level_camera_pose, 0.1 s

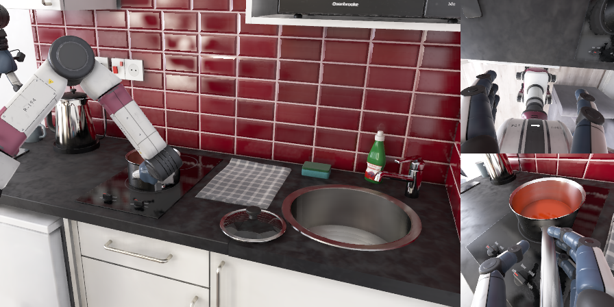R -228 506 1167, -29 51 81, 95 5 31, 45, tips 0 -22 144, 23 25 145, 0 40 146, -23 24 146. L -643 292 1200, 0 100 0, 94 0 -35, 126, tips 0 76 145, 23 -74 147, 0 -74 147, -23 -74 147. Camera 587, 1 35 94, 100 -2 0
R443627542471551581595505531045t500500500i500500500m500500500r500500500 L339573550500600500594500465126t500500500i500500500m500500500r500500500

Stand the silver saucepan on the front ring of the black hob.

R443627542470550581595506531059t500488501i500533499m500501500r500509501
